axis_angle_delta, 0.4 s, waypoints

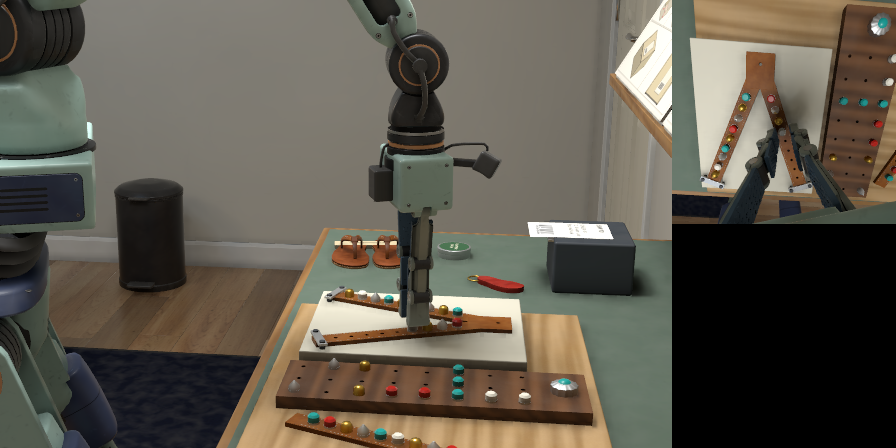R 456 -209 72, 1 0 -100, 0 -100 0, 20. Base. Camera 119 -1340 498, 20 94 -27, 98 -21 0

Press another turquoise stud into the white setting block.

position: 1.7 -8.4 0.4; rotation: 0.00 0.01 -1.00 13.6
